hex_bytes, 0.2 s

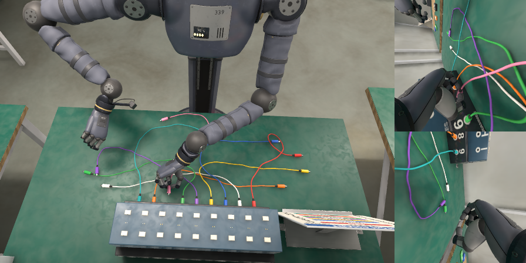R -387 850 428, -68 71 -15, 22 0 -98, 9, tips 18 30 106, 18 64 108, 7 44 74, -10 40 66, -21 39 60. L -86 912 262, 3 74 -67, 100 -8 -5, 1, tips 17 -36 106, 18 -59 108, 7 -45 61, -10 -43 56, -22 -42 50. Base. Camera 1760, 2 87 49, 100 -2 0

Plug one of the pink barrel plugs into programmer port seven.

800800800800800800E5D8008008008008008008008008008008008008008008007F97FC8997FE811804FFF800800800800800800800800800800800800800800800800800800
